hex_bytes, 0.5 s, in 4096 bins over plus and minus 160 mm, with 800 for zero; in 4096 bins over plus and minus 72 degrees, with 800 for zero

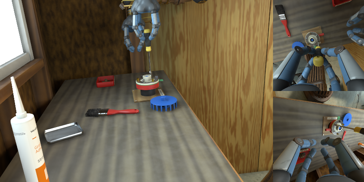R -25 238 1417, 3 90 -43, -65 -31 -69, 30, tips 0 -25 179, 24 0 179, 0 25 179, -25 0 179. L 39 158 1247, 0 100 0, -55 0 83, 33, tips 0 27 178, 27 -1 178, 0 -26 178, -26 1 178. Base. Camera 1383, -3 32 95, 100 9 0

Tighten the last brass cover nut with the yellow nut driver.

800800800800800800D898008008008008008008008008008008008008017F9801802800600CAA80082E80781C80D80C8007DE80A7E37FB804800800800
